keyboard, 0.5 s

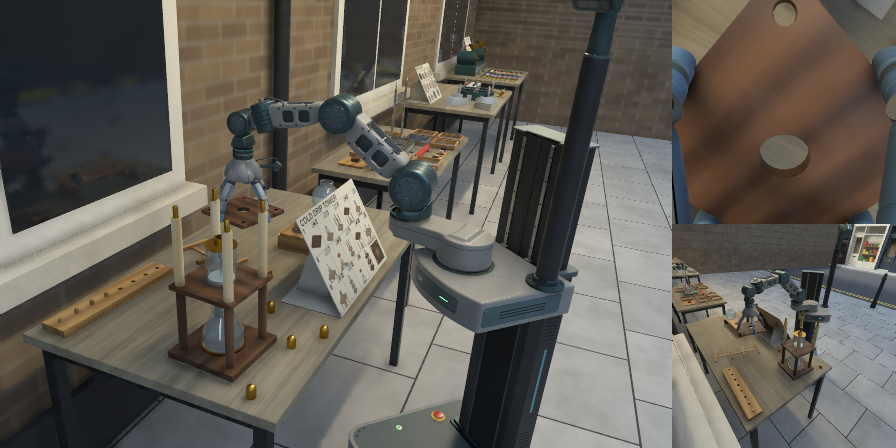R -241 607 1524, 0 100 0, -59 0 -80, 160, tips 0 -94 157, 94 0 157, 0 95 157, -95 0 157. Base. Camera 835, 2 39 92, 100 -6 0

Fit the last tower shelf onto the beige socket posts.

> d18 r98 s59 q3 x6
